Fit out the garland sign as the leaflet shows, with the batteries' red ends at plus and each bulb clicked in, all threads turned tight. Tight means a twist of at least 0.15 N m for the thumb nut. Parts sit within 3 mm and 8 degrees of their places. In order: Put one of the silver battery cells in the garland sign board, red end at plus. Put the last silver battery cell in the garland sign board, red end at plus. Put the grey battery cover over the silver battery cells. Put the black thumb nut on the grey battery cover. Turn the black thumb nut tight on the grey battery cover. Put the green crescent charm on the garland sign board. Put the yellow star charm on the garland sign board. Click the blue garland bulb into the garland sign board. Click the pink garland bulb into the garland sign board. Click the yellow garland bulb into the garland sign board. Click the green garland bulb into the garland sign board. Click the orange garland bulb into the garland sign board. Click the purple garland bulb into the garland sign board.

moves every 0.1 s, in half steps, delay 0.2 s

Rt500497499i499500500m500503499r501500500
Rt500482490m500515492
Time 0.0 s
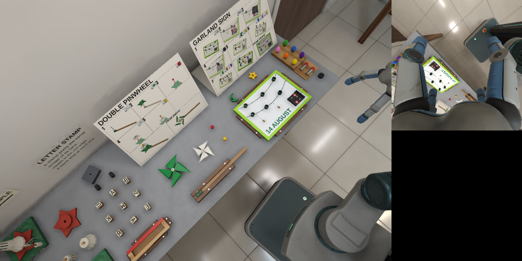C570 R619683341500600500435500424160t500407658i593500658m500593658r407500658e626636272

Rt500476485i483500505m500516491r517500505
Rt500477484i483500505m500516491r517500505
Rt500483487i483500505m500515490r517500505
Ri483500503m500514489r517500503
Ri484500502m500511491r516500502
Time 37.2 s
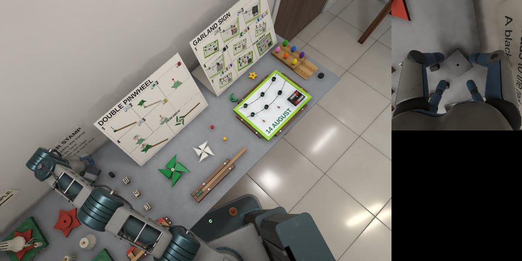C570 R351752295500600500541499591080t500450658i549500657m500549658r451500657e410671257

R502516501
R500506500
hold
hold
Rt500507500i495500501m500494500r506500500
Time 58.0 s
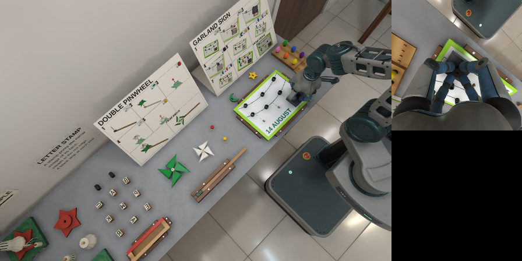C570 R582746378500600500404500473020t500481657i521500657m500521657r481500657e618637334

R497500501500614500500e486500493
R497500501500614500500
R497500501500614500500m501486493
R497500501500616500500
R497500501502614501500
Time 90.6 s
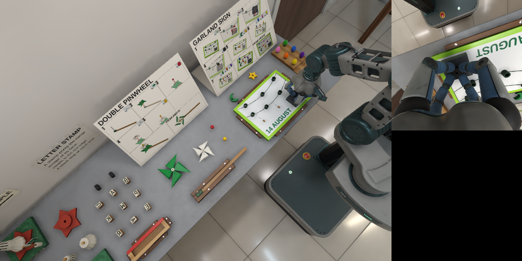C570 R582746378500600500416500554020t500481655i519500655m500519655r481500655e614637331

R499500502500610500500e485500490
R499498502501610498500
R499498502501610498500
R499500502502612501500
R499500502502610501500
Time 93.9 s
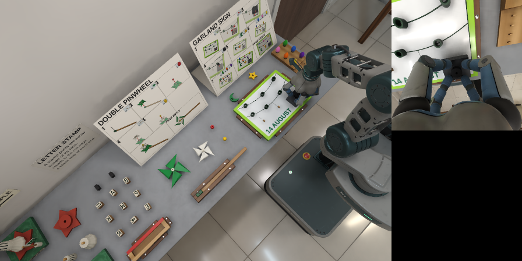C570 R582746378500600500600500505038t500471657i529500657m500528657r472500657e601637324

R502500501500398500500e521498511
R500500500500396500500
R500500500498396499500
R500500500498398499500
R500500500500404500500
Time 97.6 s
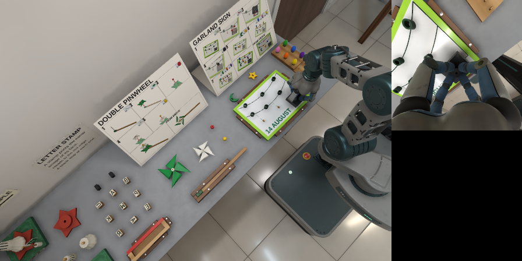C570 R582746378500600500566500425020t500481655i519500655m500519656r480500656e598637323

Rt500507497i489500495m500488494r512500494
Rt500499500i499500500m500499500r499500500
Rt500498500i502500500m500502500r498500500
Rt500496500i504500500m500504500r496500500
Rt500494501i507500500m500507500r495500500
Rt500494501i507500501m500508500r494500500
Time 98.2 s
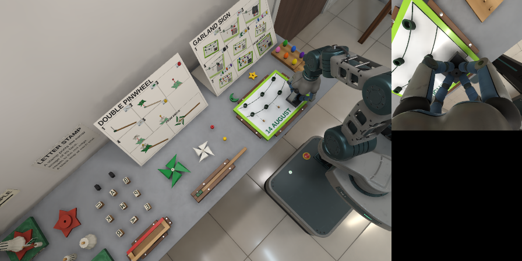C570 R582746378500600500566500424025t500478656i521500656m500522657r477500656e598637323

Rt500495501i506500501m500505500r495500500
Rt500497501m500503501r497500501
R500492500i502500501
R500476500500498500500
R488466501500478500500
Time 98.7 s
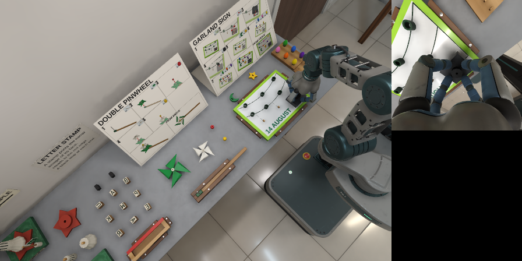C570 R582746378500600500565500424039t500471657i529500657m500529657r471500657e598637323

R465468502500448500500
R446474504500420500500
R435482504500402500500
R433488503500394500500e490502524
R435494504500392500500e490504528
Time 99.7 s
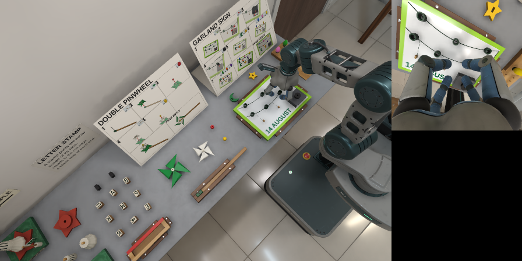C570 R556737380501600501582499557040t500471657i529500657m500530658r471500657e593639328

R446500504500392500500
R446502504500392500500
R446502504500392500500e483512529
R446502504499390502500
R446502504499390502500
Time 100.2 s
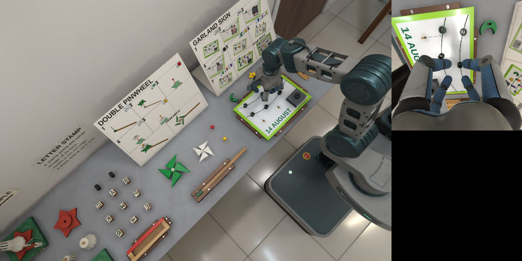C570 R541737380501600500493500600040t500471657i529500657m500530658r471500657e587642335

R442504503500392500500
R442506503500392500500
R441510505499392502500
R439514504499392502500
R436522505502394501500
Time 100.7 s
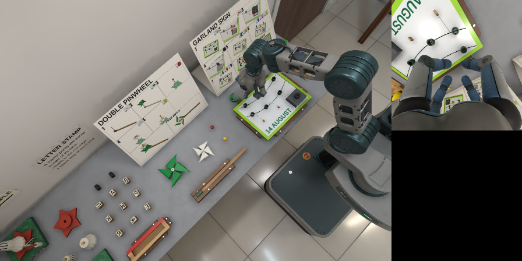C570 R524739382500600500407501537040t500471657i529500657m500530658r471500657e578648341

R436532502502396501500
R447538502502416501500
R468542501500448500500
R486532502499476502500
R496514500501492503500
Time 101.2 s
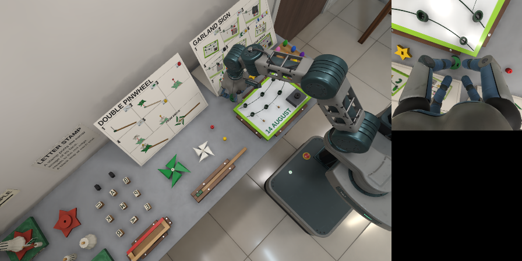C570 R510747382501600500409501458040t500471657i529500657m500530658r471500657e566658346

R502502501
hold
hold
R499518497500490500500
R500534496500482500500
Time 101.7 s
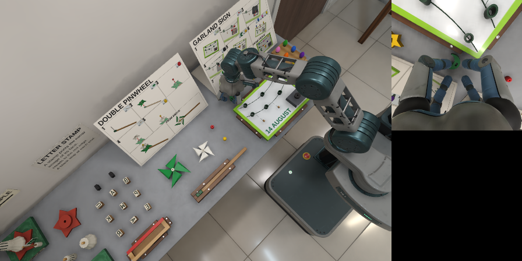C570 R509749382500600500411500454040t500471657i529500657m500530658r471500657e566658346

R499536497500486500500
R500526500
R501516498
hold
hold
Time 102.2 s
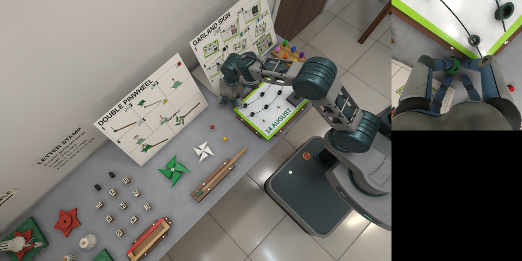C570 R509756382500600500416500446039t500471657i529500657m500529657r471500657e565660347

Rt500511500i489500500m500488500r512500500
hold
Rt500512500i488500500m500487500r512500500
Rt500500499i498500499m500499499r502500499
Rt500503497i494500496m500498497r506500496
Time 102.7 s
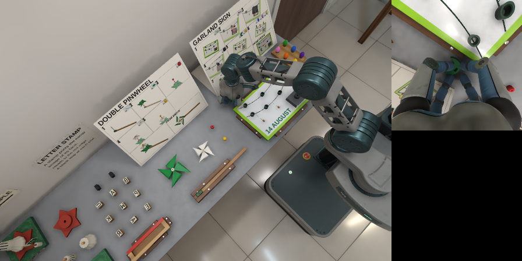C570 R509756382499600500416500446021t500479659i523500659m500519658r478500659e565660347

Ri493500495r507500495
hold
Ri494500497m500499499r506500497
R500504500
R500502500i494500498
R500496500
R500484500
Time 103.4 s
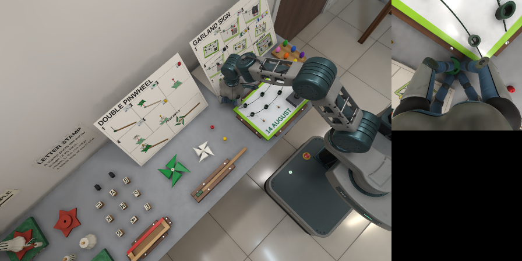C570 R509756382500600500415500447019t500479657i522500657m500516654r479500657e564660347

R507466495
R517448484e529470488
R536446465e547456479
R563454445
R581470427498498499500
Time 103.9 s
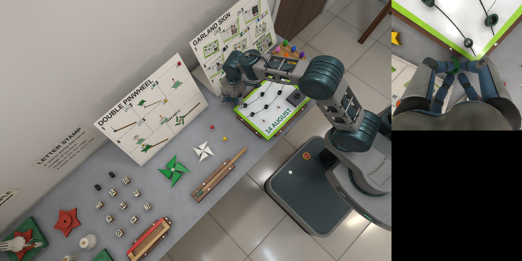C570 R513747378500600501415500447019t500479657i523500657m500516654r479500657e571654344

R589486420
R588498422499498497500
R585506423
R570514435
R548520455
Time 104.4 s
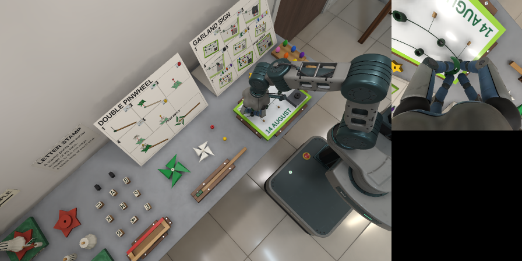C570 R538744356500600501416500445019t500479657i523500657m500516654r479500657e592640331

R525518477498500499500
R510510489
hold
hold
hold
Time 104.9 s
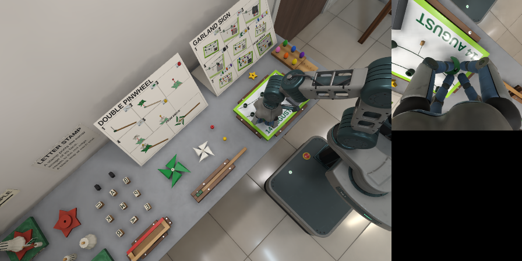C570 R543747352500600501416500445019t500479657i523500657m500516654r479500657e596638329

R500502500
R498506499
R498506499
R498506499
R500510500
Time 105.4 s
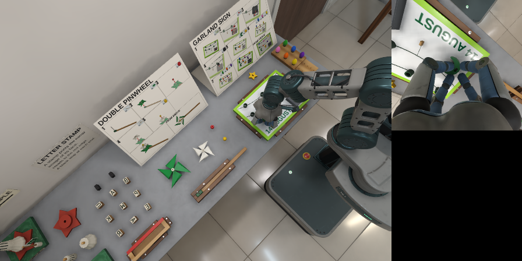C570 R543748352500600500416500445019t500479657i523500657m500516654r479500657e595639329

R500514500
R501516498
R501516498
hold
hold
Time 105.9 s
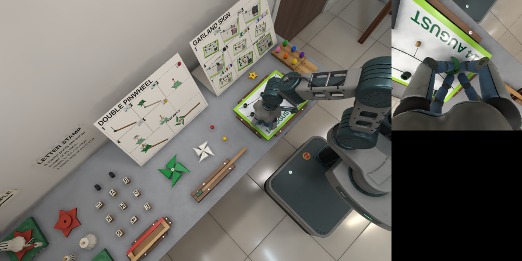C570 R543751352500600500416500445019t500479657i522500657m500516654r479500657e593639330

R500500500r505500498
hold
Rt500502499i495500498r504500499
Rt500501499i498500499r501500499
Rt500499500i501500500m500501500r499500500
Rt500497500i503500500m500504500r497500500
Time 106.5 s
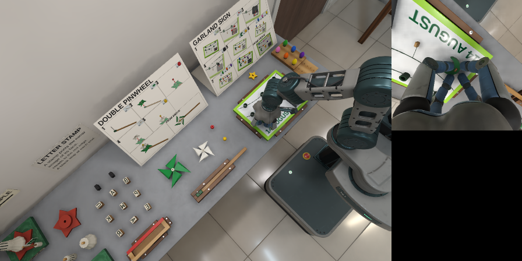C570 R543751352500600500416500445019t500478657i523500657m500516654r478500657e593639330

Rt500495500i505500500m500506500r495500500
Rt500494500i507500500m500509502r494500500
Ri504500500m500508502
Rm500507502
R500498500
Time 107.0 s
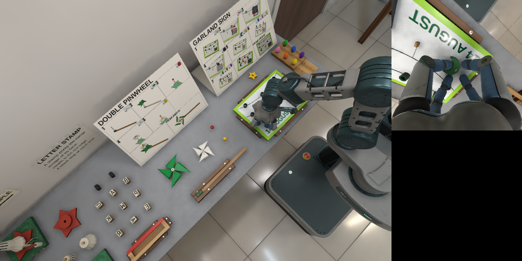C570 R543751352500600500416500445034t500471657i529500657m500525656r472500657e593639330

R500486500m500503501
R499472506500502500500
R498464530500510500500
R496466559500518500500
R495474588500528500500
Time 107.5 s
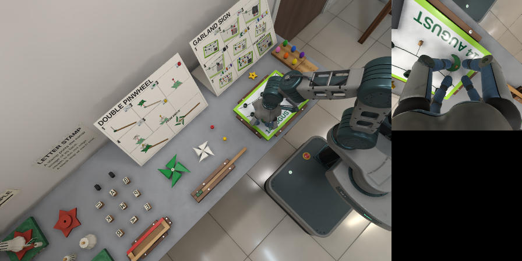C570 R542746354500600500415500448039t500471657i529500657m500529657r471500657e595639330

R494484607500536500500
R493492618500542500500
R492498620500546500500
R493502618500546500500
R492504615502544501500
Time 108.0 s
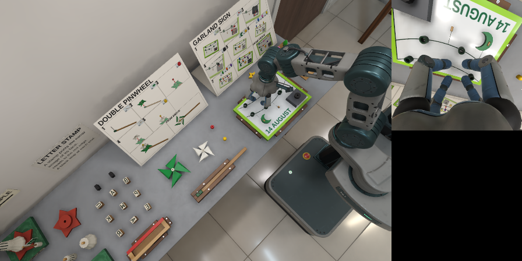C570 R540742383500600500402500480039t500471657i529500657m500529657r471500657e590644342

R491510613502538501500
R492516602502530501500
R495524574502520501500
R496526543502510501500
R497516519
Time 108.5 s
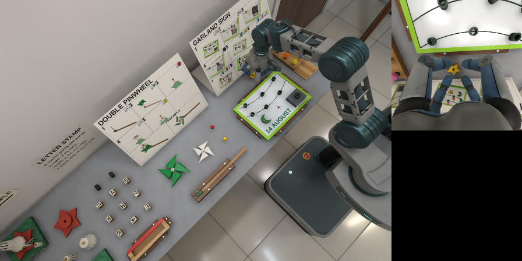C570 R538746410500600499401501512039t500471657i529500657m500529657r471500657e582656359

hold
hold
hold
R498500499
hold
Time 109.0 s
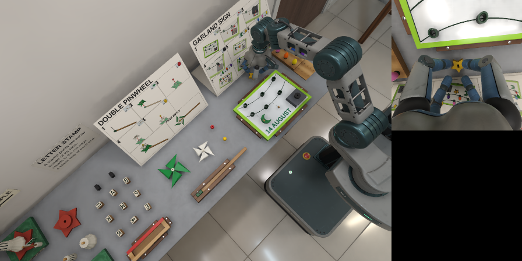C570 R538748413500600500401500513039t500471657i529500657m500529657r471500657e582658361

R498510499500502500500t500492500i508500500m500508500r492500500
R497526496500508500500e499508506
R497536496500508500500e498510508
R501532498e496508507
R500520500e498506504
hold
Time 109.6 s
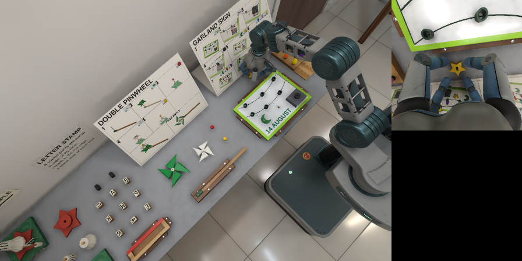C570 R538753412500600500401500517054t500463657i536500657m500536657r464500657e581660362

R500502500
hold
hold
Rt500511500i489500500m500489500r511500500
hold
Rt500511500i489500500m500489500r511500500
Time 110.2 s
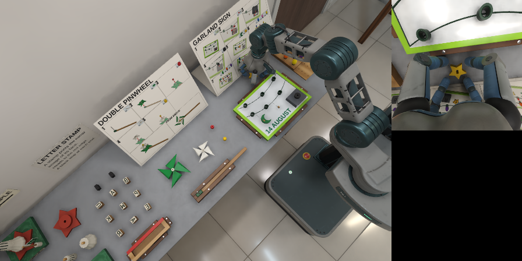C570 R537755412500600500401500517051t500465657i535500657m500535657r465500657e581660363

Rt500511500i489500500m500488500r512500500
Rt500499500i501500500m500488500r499500500
Rt500502499i497500499m500494500r503500499
Rt500505497i491500496m500497497r508500496
Rt500509497i490500496m500497496r510500496
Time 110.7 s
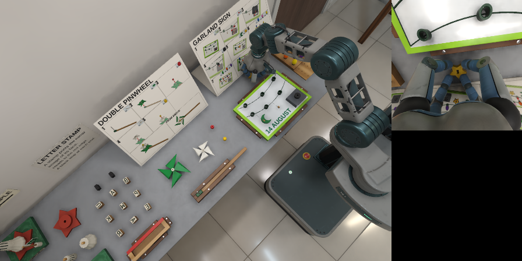C570 R537755412500600500401500517029t500473658i528500658m500522659r473500659e581660363

R503498499t500508497r507500497
R501488498t500505499m500496498r506500498
R501472498t500502500i495500498m500497499r506500498
R502454496t500502499i493500497m500496498r507500497
R512450477t500503499i492500497m500495498r508500497
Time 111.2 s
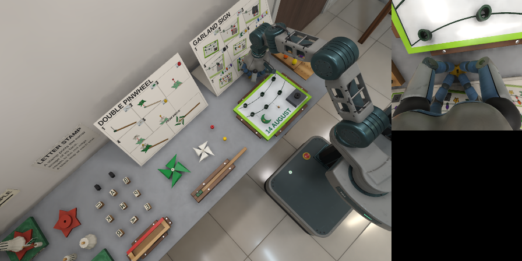C570 R538753412500600500401500517019t500480656i522500656m500518655r478500656e581659362

R532460442500502500500t500504498i491500496m500494497r509500496
R547472414i490500496m500493497r510500496
R554486404t500505497r511500495
R555496403
R555498403t500505498m500493496e556460437
